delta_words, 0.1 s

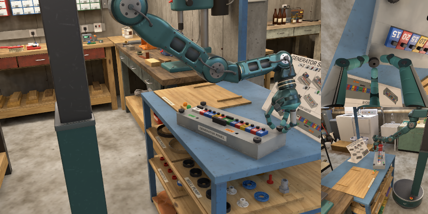R 422 493 1086, -7 98 18, -34 -19 92, 33, tips 0 -25 152, 22 13 152, -22 12 152. Base. Camera 576, -2 34 94, 100 6 0

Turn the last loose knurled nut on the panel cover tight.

R away 1 ccw 28 close 1t500500500i500500500m501500500 B500500500
